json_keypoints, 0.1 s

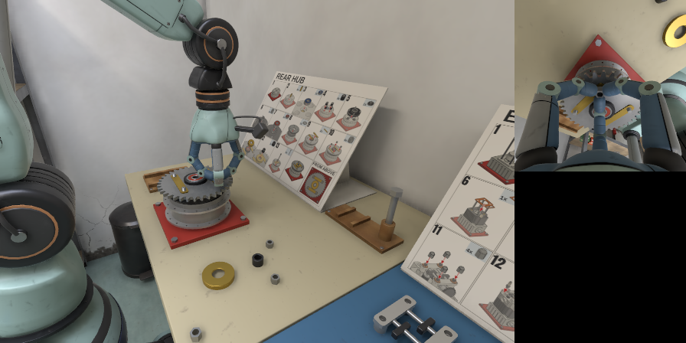R 265 -5 93, 0 1 -100, -99 -15 0, 9, tips 0 -13 132, 11 6 132, -11 5 132. Base. Camera 66 -462 345, 49 76 -42, 84 -54 1
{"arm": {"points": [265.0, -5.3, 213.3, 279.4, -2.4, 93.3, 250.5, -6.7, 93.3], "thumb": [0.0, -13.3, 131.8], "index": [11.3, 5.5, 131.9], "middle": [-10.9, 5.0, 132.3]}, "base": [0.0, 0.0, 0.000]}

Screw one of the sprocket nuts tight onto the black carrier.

{"arm": {"points": [264.9, -4.4, 214.3, 274.8, -2.6, 94.3, 255.2, -6.7, 94.3], "thumb": [0.0, -11.0, 130.6], "index": [9.3, 5.0, 131.4], "middle": [-9.4, 4.5, 131.8]}}
